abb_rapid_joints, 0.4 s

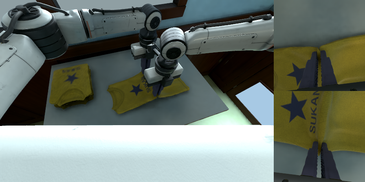R joints 94 31 -103 116 89 -79 65, 371 -94 830, 0 -1 -100, 34 -94 0, 8. L joints 89 -1 -97 63 93 -83 -97, 510 -44 829, 0 -1 -100, 34 -94 1, 8. Torso joints 305. Base. Head 0 60. Camera 137 0 1256, 50 0 -87, 0 -100 0
T_ROB_R: MoveAbsJ [94.5,31.0,-102.7,116.2,88.9,-79.3,65.2], vmax, fine, tool0;
T_ROB_R: g_MoveTo 8.1;
T_ROB_L: MoveAbsJ [89.2,-1.1,-97.3,62.7,92.8,-82.9,-96.7], vmax, fine, tool0;
T_ROB_L: g_MoveTo 7.9;
Set_torso [304.6];
Set_base [0.0,0.0,0.0];
Set_head [-0.1,60.1];

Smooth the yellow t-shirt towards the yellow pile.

T_ROB_R: MoveAbsJ [98.2,31.5,-99.1,116.6,94.2,-83.0,64.6], vmax, fine, tool0;
T_ROB_R: g_MoveTo 7.6;
T_ROB_L: MoveAbsJ [93.5,-1.3,-96.5,62.4,96.5,-86.2,-97.2], vmax, fine, tool0;
Set_torso [303.6];
Set_base [0.0,0.1,0.0];
